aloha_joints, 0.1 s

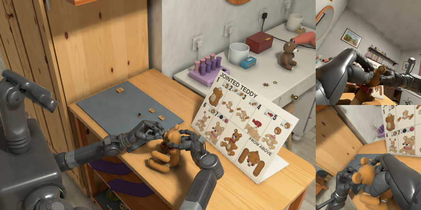R joints 67 28 -56 71 128 -55 10, 548 15 150, -51 82 -27, 85 53 -1, 34, tips 13 19 123, 14 91 123, 6 45 63, -10 43 56, -22 41 51. L joints 14 15 -22 111 1 4 70, 512 56 156, 54 -84 2, -60 -40 -69, 0, tips 16 -40 124, 24 -52 126, 6 -57 125, -10 -41 64, -22 -39 57. Torso joints 213. Base. Camera 27 -764 1028, 40 69 -61, 86 -51 -1
[0.246, 0.266, -0.382, 1.939, 0.025, 0.064, 1.223, 0.00, 0.016, -0.040, 0.124, 0.024, -0.052, 0.126, 0.006, -0.057, 0.125, -0.010, -0.041, 0.064, -0.022, -0.039, 0.057, 1.171, 0.486, -0.972, 1.235, 2.231, -0.957, 0.175, 0.35, 0.013, 0.019, 0.123, 0.014, 0.091, 0.123, 0.006, 0.045, 0.063, -0.010, 0.043, 0.056, -0.022, 0.041, 0.051, 0.213, 0.000, 0.000, 0.000]

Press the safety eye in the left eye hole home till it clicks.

[0.229, 0.290, -0.374, 1.959, 0.034, 0.064, 1.230, 0.00, 0.015, -0.046, 0.122, 0.023, -0.048, 0.124, 0.006, -0.052, 0.123, -0.010, -0.040, 0.065, -0.021, -0.039, 0.058, 1.166, 0.481, -0.979, 1.251, 2.225, -0.947, 0.180, 0.20, 0.017, 0.058, 0.109, 0.021, 0.034, 0.109, 0.006, 0.044, 0.063, -0.011, 0.043, 0.056, -0.021, 0.041, 0.051, 0.213, 0.000, 0.000, 0.000]
